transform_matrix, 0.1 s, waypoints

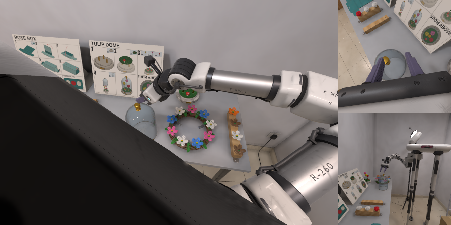R 504 345 243, -2 70 -72, 100 6 3, 51. Base. Head 34 52. Camera 232 43 636, 51 35 -78, 56 -83 0
matrix: -0.061 0.998 -0.024 0.504 0.713 0.060 0.699 0.345 0.699 0.026 -0.715 0.243; gripper: 0.051
base: 0.000 0.000 0.000
head: 0.599 0.901

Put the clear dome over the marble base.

matrix: -0.102 0.992 -0.079 0.483 0.721 0.128 0.681 0.353 0.685 0.012 -0.728 0.250
base: 0.000 0.000 -0.001
head: 0.587 0.899
